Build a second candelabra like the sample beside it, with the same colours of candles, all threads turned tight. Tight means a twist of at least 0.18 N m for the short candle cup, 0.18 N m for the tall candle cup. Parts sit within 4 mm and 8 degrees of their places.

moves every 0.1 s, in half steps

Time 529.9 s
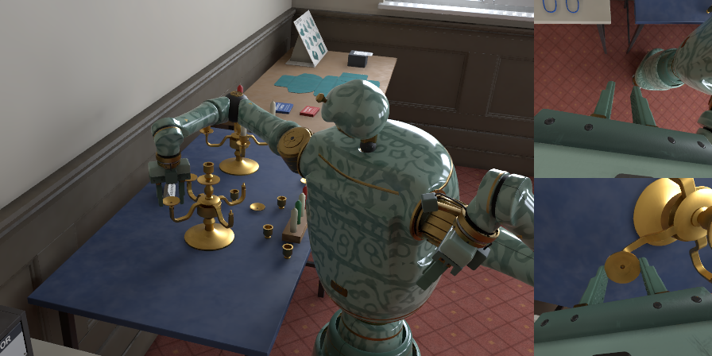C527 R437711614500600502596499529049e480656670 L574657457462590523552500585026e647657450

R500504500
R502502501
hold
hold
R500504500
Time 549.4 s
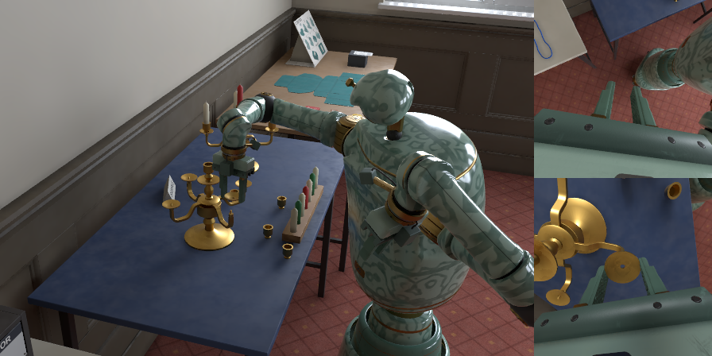C527 R480703606500600496586498449049e502659680 L554657477474590535580500560026e619656444

R460518438512518497500
R477510468507510499500
hold
hold
hold
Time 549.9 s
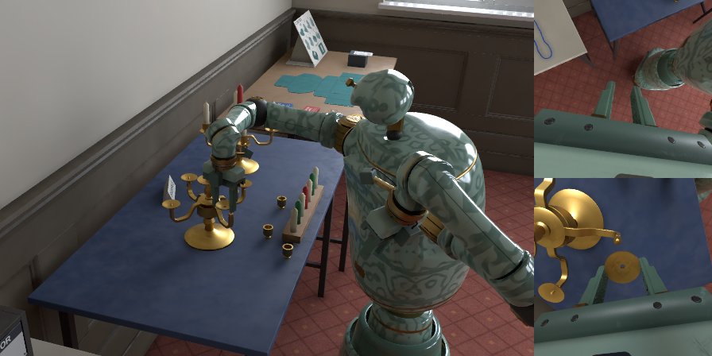C527 R476705600501600501583500444049e495659668 L554657477474590535580500560026e619656444

R509508515
R515518529
R519522535499502497500
R517520530
R512516517501500498500
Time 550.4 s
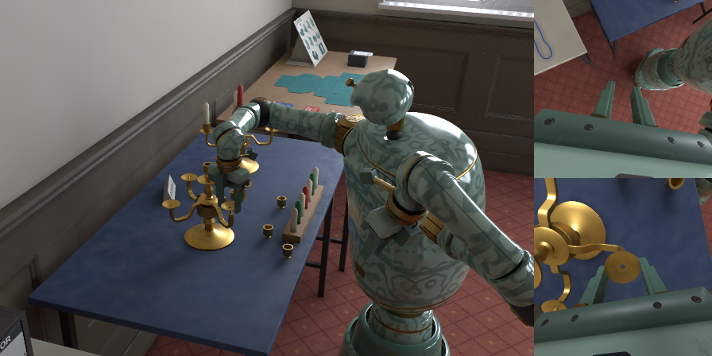C527 R479710607502600500582498443049e499661675 L554657478474590535580500560026e619656444

R506512505
R502510501e499498502
R500510500
hold
hold
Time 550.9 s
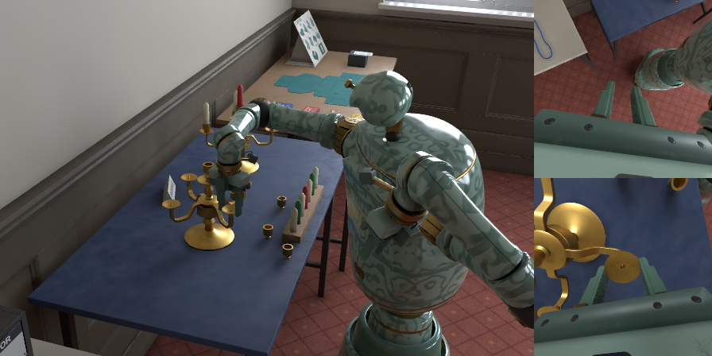C527 R479712607502600501583498444049e499662675 L553657477474590535580500560026e619657444

R502498501
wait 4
R502498501
hold
hold
R502506501
R502510501
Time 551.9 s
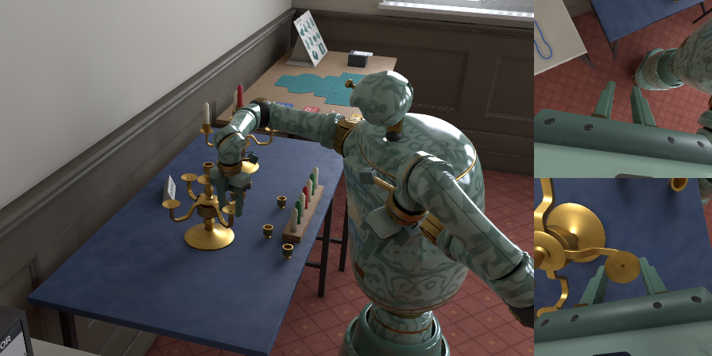C527 R480713607502600501583499444049e499662675 L554657477474590535580500560026e619657444

hold
R500502500
hold
hold
R502500501500500500518
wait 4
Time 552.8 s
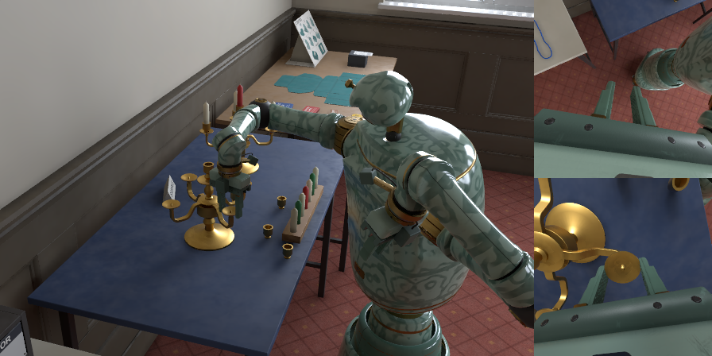C527 R480714607502600501583499444057e499663675 L554657477474590535580500560026e619657444

hold
hold
hold
R500470500
R502440505502496501487
R511424529507482499500
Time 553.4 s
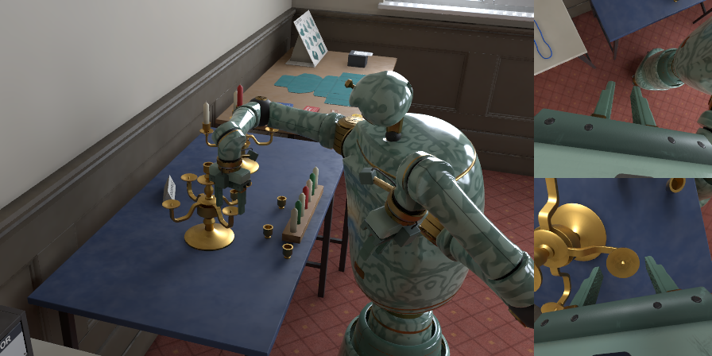C527 R480708607502600501583499444056e499660675 L553657477474590535580500560026e619657444

R521426556513464495500
R526440584518448495500
R525456601520438494500
R519476614520434496500
R512494619517432497500
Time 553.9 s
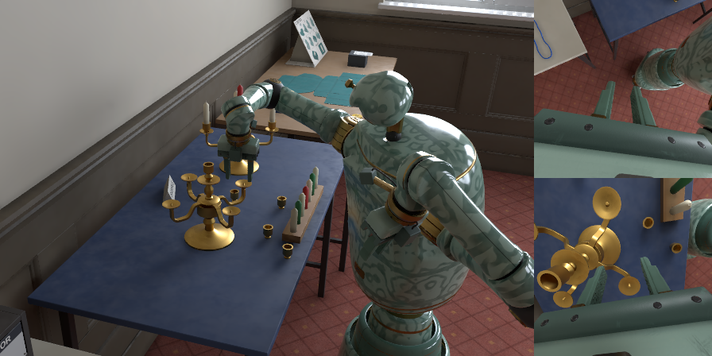C527 R485694629501599516599501487054e509649687 L554657477474590535580500560026e619657444

R504514622513432499500
R498530622509432500500
R493546618506434501500
R490558614503436499500
R487566606499438497500
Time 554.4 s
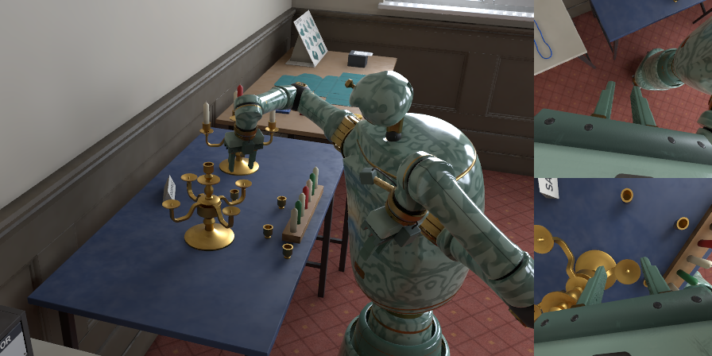C527 R485703659490598519589500545054e532659706 L554657477474590535580500560026e619657444

R485574601497440497500
R483578596494442493500
R482584593492442490500
R483588587491442487500e539522506
R486586579490444484500e513512501
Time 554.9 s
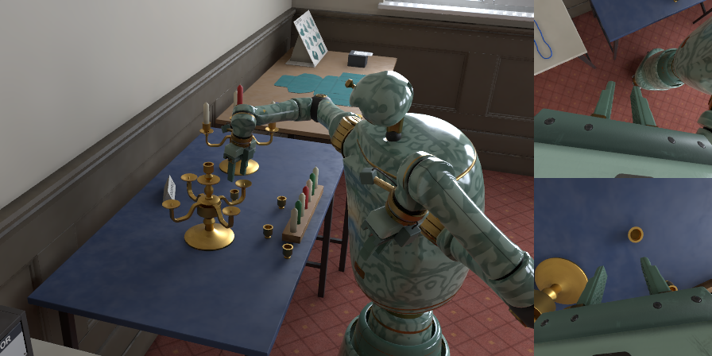C527 R480724683491599507555500584054e550670712 L554657477474590535580500560026e619657444

R488574565490452482500e493504497
R491556549494462484500e482496496
R495530526497478492500e486492498
hold
hold
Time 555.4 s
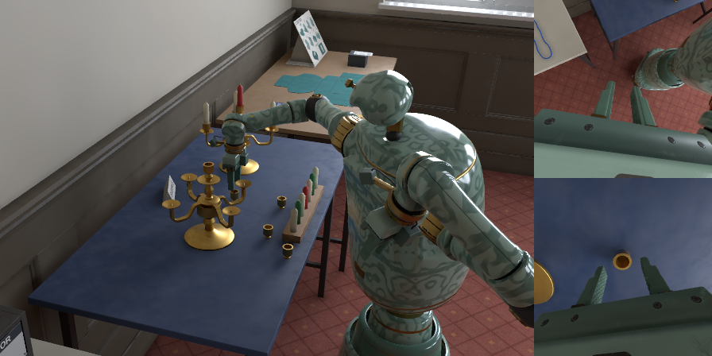C527 R479736693500600500530500596054e547669711 L554657477474590535580500560026e619657444

hold
R501518498
R503536497499500502500
R503542497e496494500
R503538499e489488500
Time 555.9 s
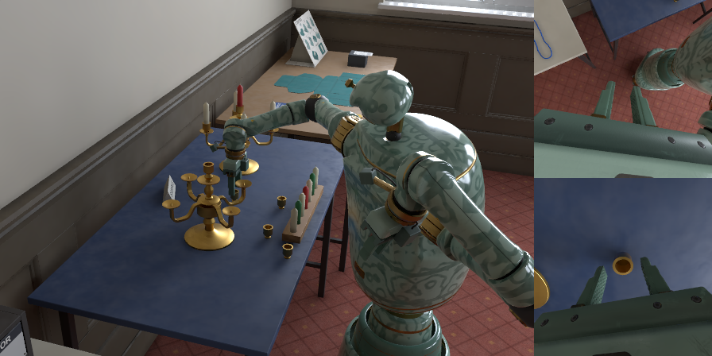C527 R479742693500600499530501596054e547669711 L554657477474590535580500560026e619656444

R500528500
R502520501
hold
hold
hold
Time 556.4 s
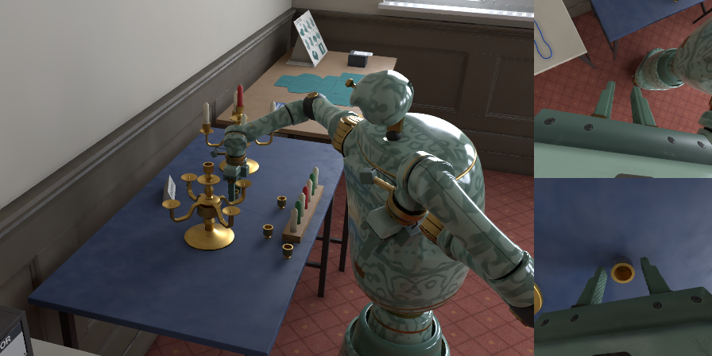C527 R479746693499600499530501595054e545668711 L554657477474590535580500560026e619656444

R500500500500498500460
R500500500500498500460
R500500500500500500460
R500498500500500500490
R500498500500500500490
R500498500500500500490
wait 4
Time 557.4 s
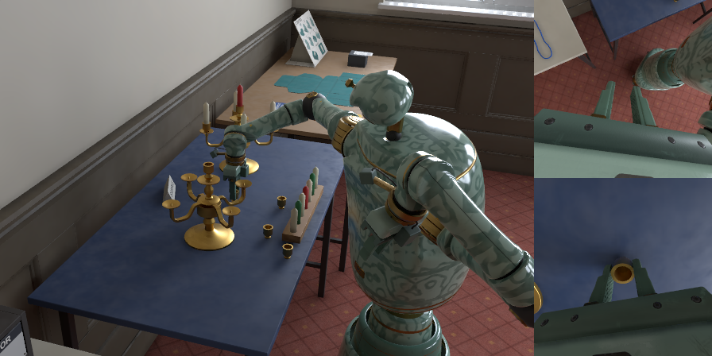C527 R479746693499600499529501596030e545668711 L554657477474590535580500560026e619656444

R502474501
R500450500
R498432499
R490428493500496500500
R460442471502474501500
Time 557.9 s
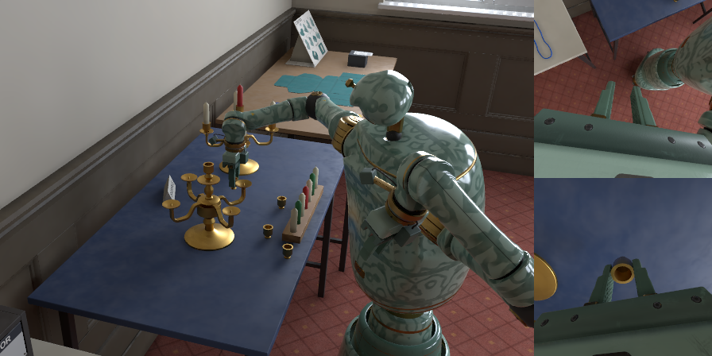C527 R477732692499600499526501596030e547667711 L554657478474590535580500560026e619656444

R430460451503450503500
R419456437501436503500
R425440433498434504500
R436424432498434504500
R444418433499434502500e434462461
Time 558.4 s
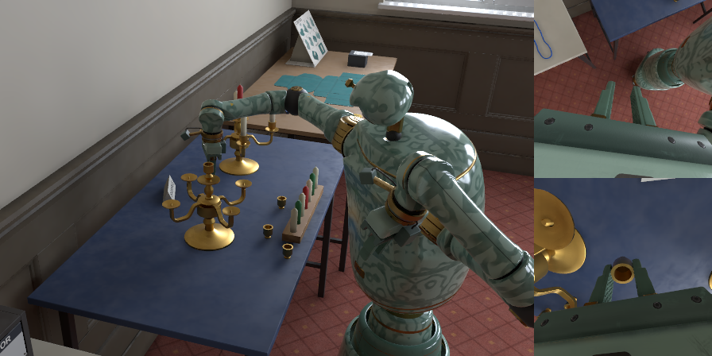C527 R458717675497600499470500595030e528661704 L554657478474590535580500560026e619656444

R448416435501434498500e434452457
R451420438501436498500
R458436448503444499500
R465454460503454499500
R481476478501474498500
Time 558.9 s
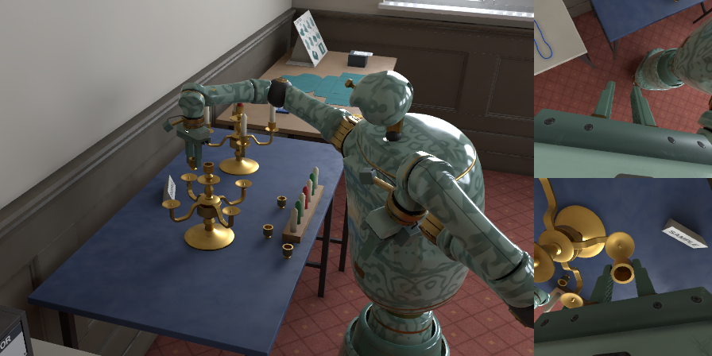C527 R447701662499600499428500569030e514650692 L554657477474590535580500560026e619657444

hold
hold
hold
R493516492
R485530484
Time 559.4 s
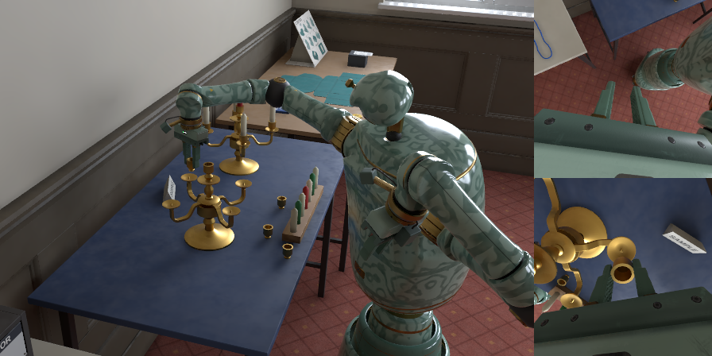C527 R446703660500600499427501569030e512650691 L554657477474590535580500560026e619657444

R489530486
R494518493500500500500
R499510497
R500508500
R502506501
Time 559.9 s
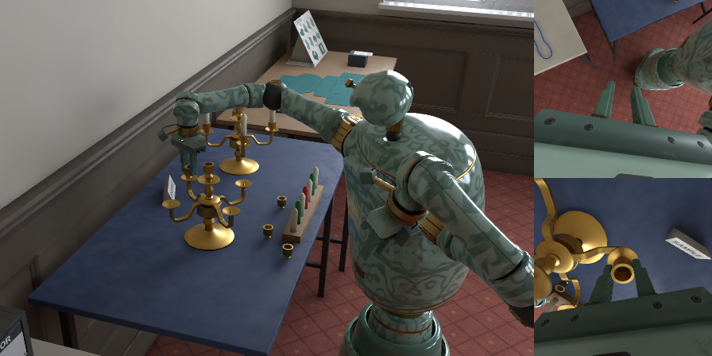C527 R444708659500600499427501569030e510652689 L554657477474590535580500560026e619657444

hold
hold
R500500500
R500502500500506500500
R500502500500544500500
R500502500500586500500
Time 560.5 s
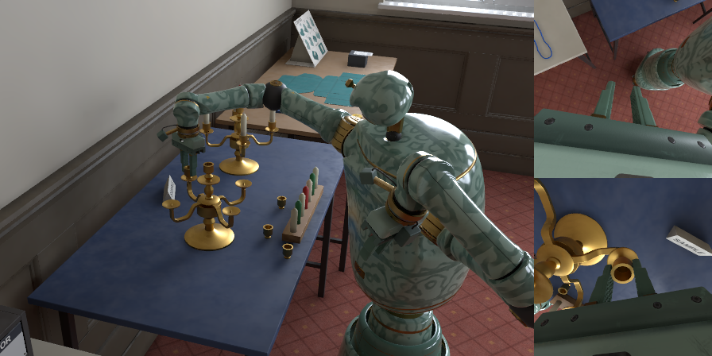C527 R444708659500600499436501577030e510652689 L554657477474590535580500560026e619657444

R500502500500610500500
R500502500501614498500
R500502500501614498500
R500502500500612500500
R502502501500614500500
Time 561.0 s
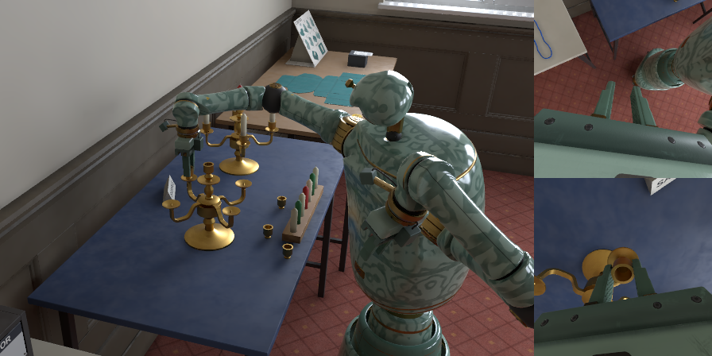C527 R444708659500600499530501595030e510654689 L554657477474590535580500560026e619657444

R501502503500614500500e498500499
R499502502501614498500
R501502503501612498500
R501502503501612498500
R501502503501614498500
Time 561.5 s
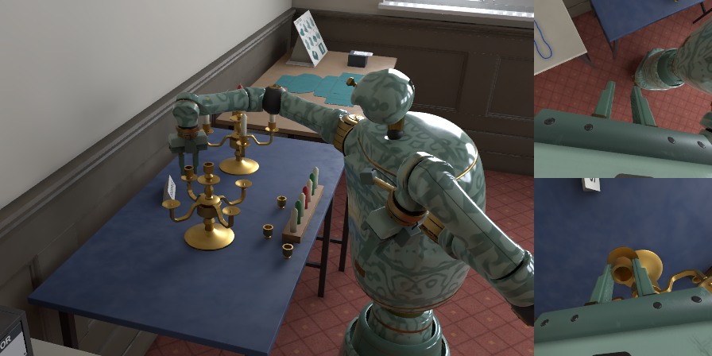C527 R444708658500600499597500524030e510656689 L554657477474590535580500560026e620656444

R501502503501614498500
R501502503501614498500
R501502503501614498500
R502504501499612497500
R502504501499612497500
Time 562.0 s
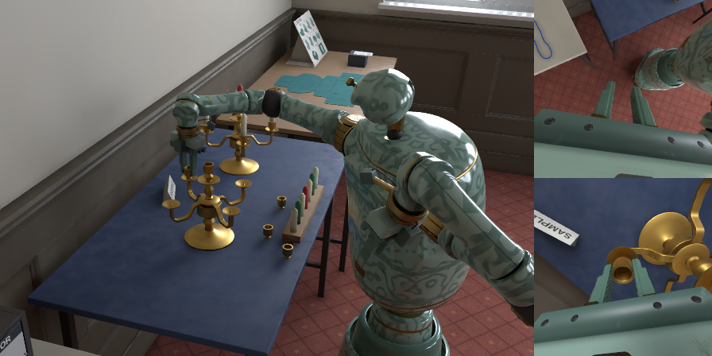C527 R444708659499600499571499430030e510658689 L554657477474590535580500560026e619656444

R502502501499608497500
R502502501499578497500
R502502501499542497500
R502502501499522497500
R503502499499514497500
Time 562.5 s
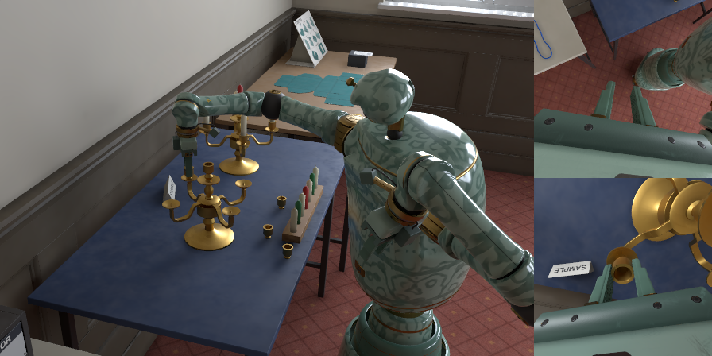C527 R444708659499600499519499402030e509660689 L554657477474590535580500560026e619656444

hold
hold
R503504499498500499513
hold
R502500501
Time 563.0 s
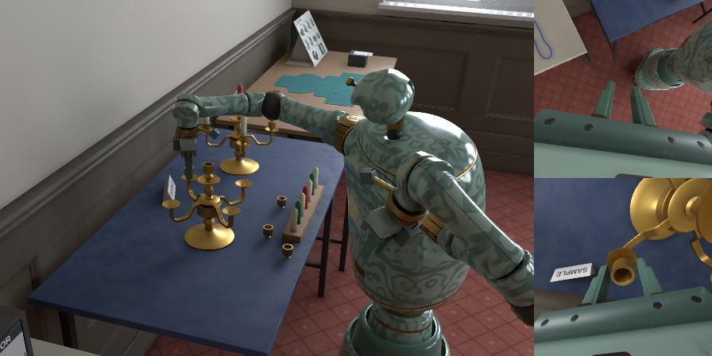C527 R444709659500600499516499401043e510660689 L554657477474590535580500560026e619656444

hold
R502498501500490500500e498490499
R500498500500450500500
R500498500500406500500
R500498500500382500500
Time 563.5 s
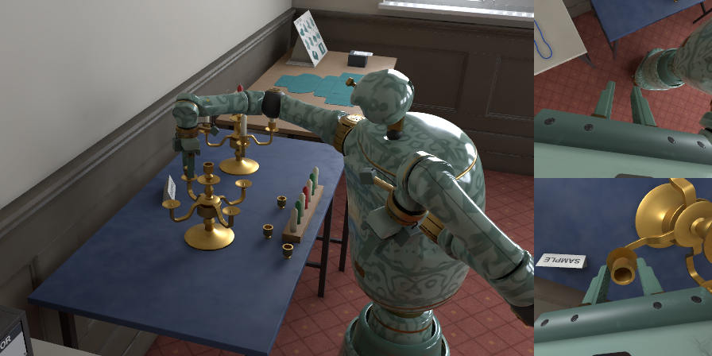C527 R444709659500600499548499412043e509658689 L554657477474590535580500560026e619656444

R500498500499378502500
R500498500499378502500
R502500501499378502500
R502498501500378500500
R500498500500378500500
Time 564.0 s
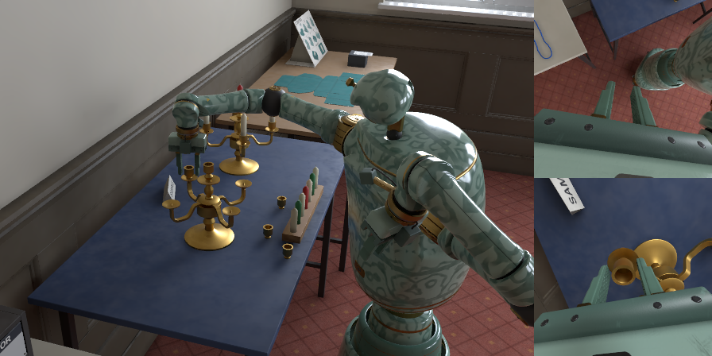C527 R444709659500600499600500503043e510657689 L554657477474590535580500560026e619656444

R500498500499378502500
R499498502499378502500
R501498503500378500500
R500498500500376500500
R500500500499378502500e500488500
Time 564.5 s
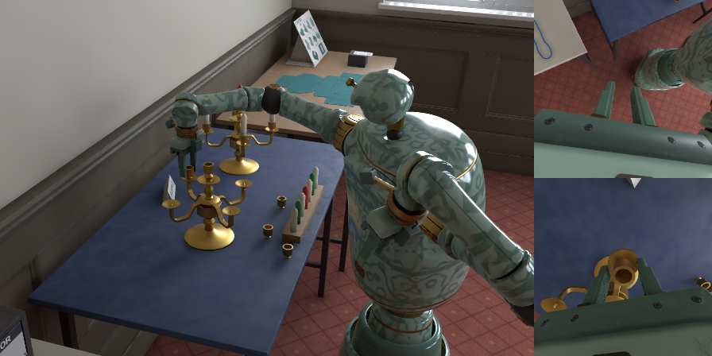C527 R444708659501600499542501591043e509655689 L554657477474590535580500560026e619656444

R500500500499378502500
R500498500499378502500
R500496500500378500500
R502498501500378500500
R502500501498378499500
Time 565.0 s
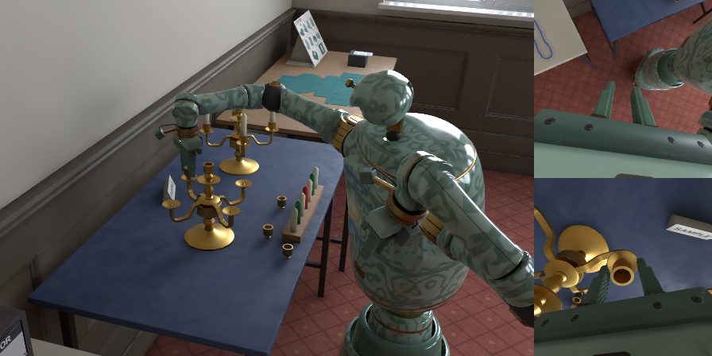C527 R444708659500600499438500578043e510652688 L554657477474590535580500560026e619656444

R502500501497378501500
R500498500499378502500
R500498500499378502500
R500500500500378500500e501488498
R502500501500378500500
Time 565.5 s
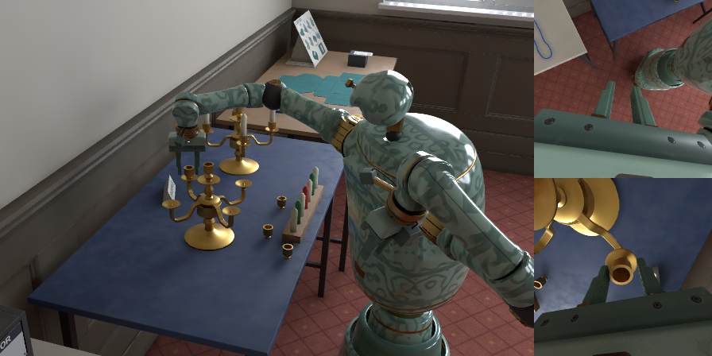C527 R444708659500600499402500480043e510651688 L554657477474590535580500560026e619657444

R502498501500378500500
R502498501500378500500
R500498500499386502500
R500500500499426502500
hold
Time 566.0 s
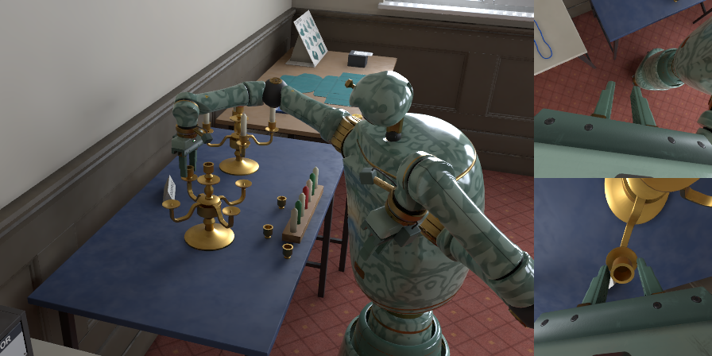C527 R444708659499600498461498408043e510649688 L554657477474590535580500560026e619657444

hold
hold
R502498501501500498460
R502498501501500498460
R500498500500500500466
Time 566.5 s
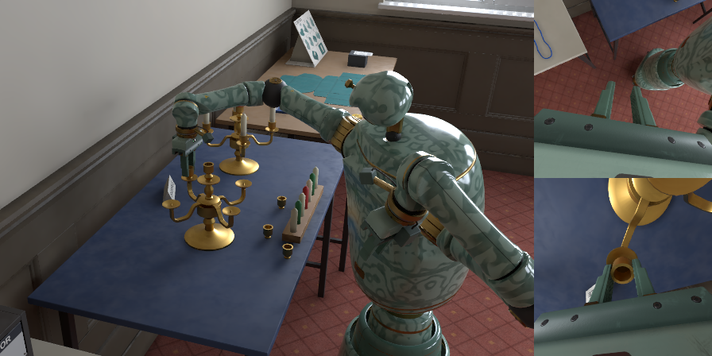C527 R444708659500600499463499407030e510649688 L554657477474590535580500560026e619657444

hold
R500500500500526500500
R500500500500572500500
R500500500500606500500
R500500500500618500500
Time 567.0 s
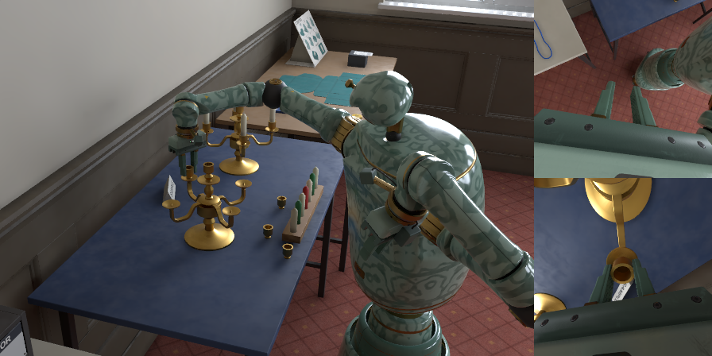C527 R444708659500600499420500440030e510650688 L554657478474590535580500560026e619657444

R501500498500618500500e500498500
R499500497500618500500
R499500497500620500500
R498500499500620500500
R498500499500618500500
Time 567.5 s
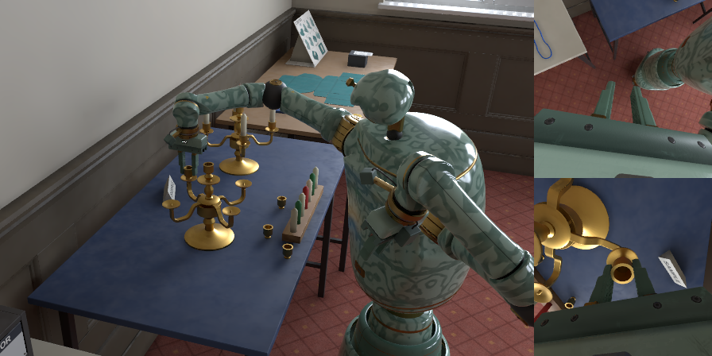C527 R444708659500600499409500542030e510651688 L554657477474590535580500560026e619656444

R498500499500620500500
R498500499501620498500
R496500498501620498500
R496500498501620498500
R496500500500620500500
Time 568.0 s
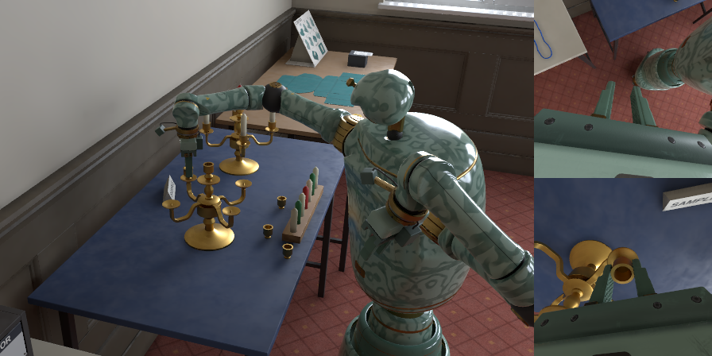C527 R444709658500600499494501600030e510653688 L554657477474590535580500560026e619656444

R497500501500620500500
R497500503500618500500
R497500503501620498500
R497500503501620498500e495500496
R497500503500620500500
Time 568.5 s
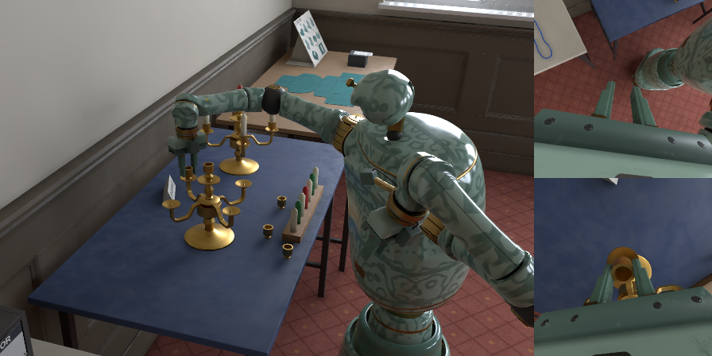C527 R444709658500600499585500553030e509655688 L554657477474590535580500560026e619656444

R498500504500620500500
R498500504501620498500
R498500504501620498500
R500500504501620498500
R500500504499620497500
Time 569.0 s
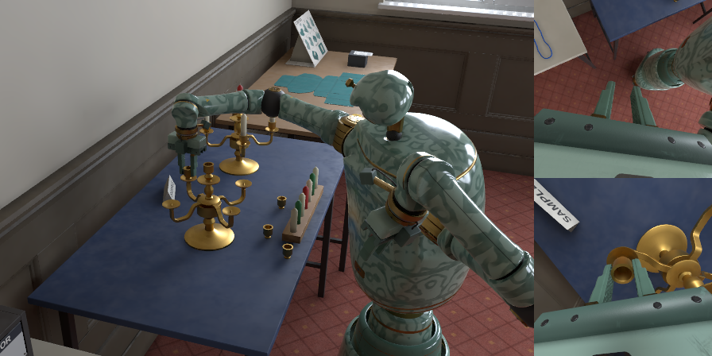C527 R443709658500600499587500451030e509657689 L554657477474590535580500560026e619656444

R500500504499620497500
R501500503499620497500
R503500503499598497500e498502499
R504500502499562497500
R504500502499532497500
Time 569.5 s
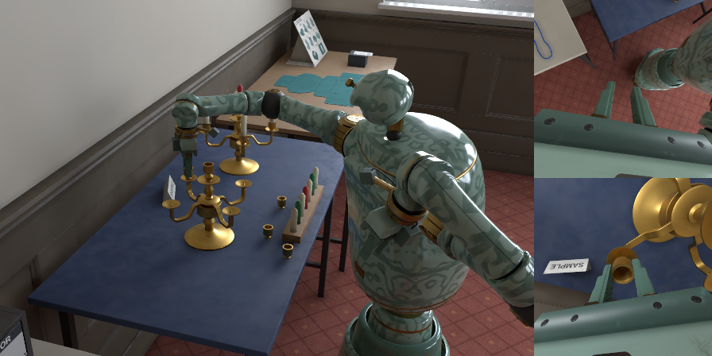C527 R443709659499600499524499403030e509659689 L554657477474590535580500560026e619656444

R504500502499518497500
R502500501499510497500
hold
hold
R502500501498500499514
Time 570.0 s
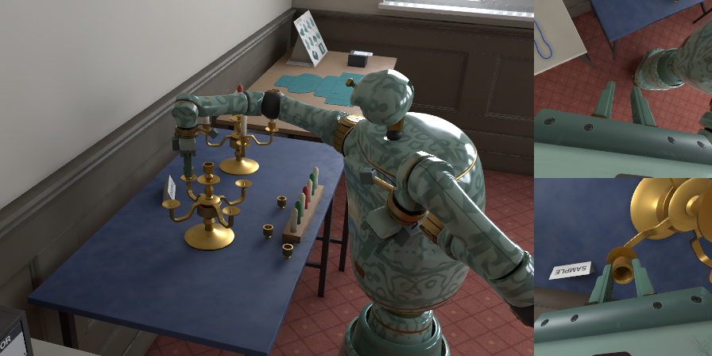C527 R443709659499600499518499402032e509659689 L554657477474590535580500560026e619656444

hold
hold
hold
R503498499500492500500
R502498501500452500500
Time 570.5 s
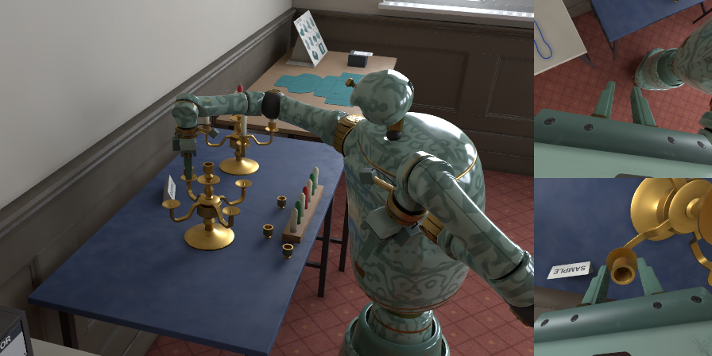C527 R444709659500600498523499403044e509659689 L554657477474590535580500560026e619656444

R500498500500408500500
R500500500500384500500
R500500500499378502500
R500498500499378502500
R502498501500378500500
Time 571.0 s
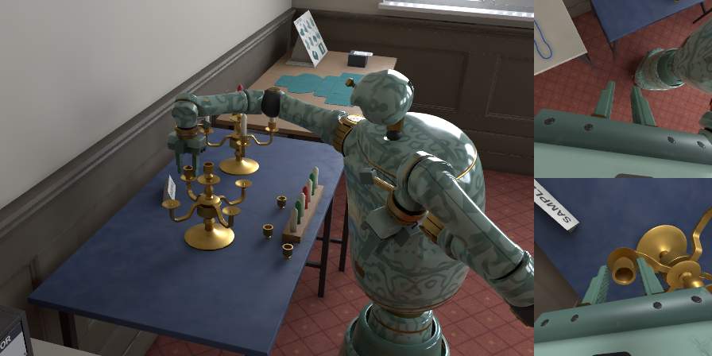C527 R443709659500600498596499470044e509658689 L554657477474590535580500560026e619656444

R502498501500378500500
R500498500499378502500
R500498500499380502500e502488501
R500498500499380502500
R501498498500380500500
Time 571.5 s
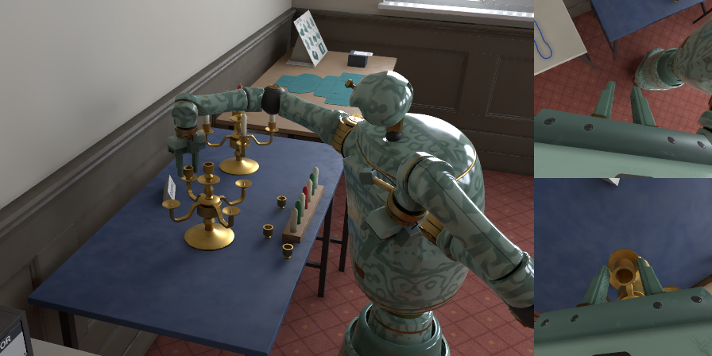C527 R443709659500600499571501571044e509655688 L553657477474590535580500560026e619657444

R500498500499378502500
R502500501499378502500
R502498501499380502500
R500498500500380500500
R500498500500378500500
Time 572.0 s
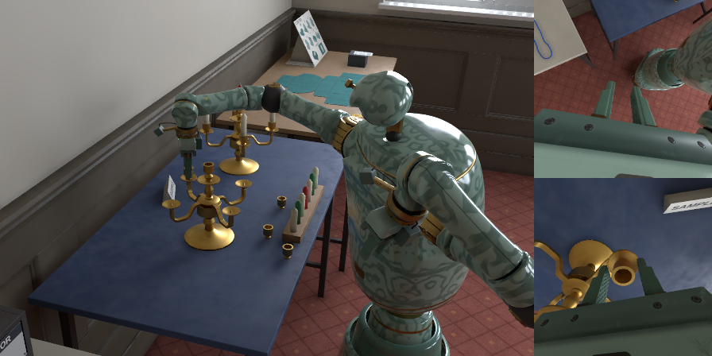C527 R443708658500600499469501595044e509654688 L554657477474590535580500560026e619657444

R500500500500378500500e503488499
R502500501499380502500
R502498501497380501500
R501500503500378500500
R500498500500378500500
